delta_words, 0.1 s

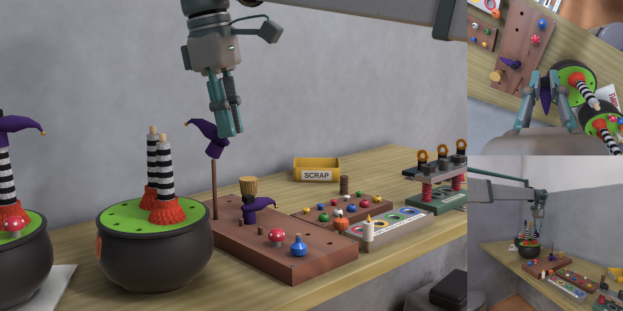R -10 149 775, 17 98 -7, -42 0 -91, 15. Camera 1152, -1 24 97, 100 3 0

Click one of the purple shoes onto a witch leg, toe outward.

R left 9 up 11 near 7 ccw 13 close 15
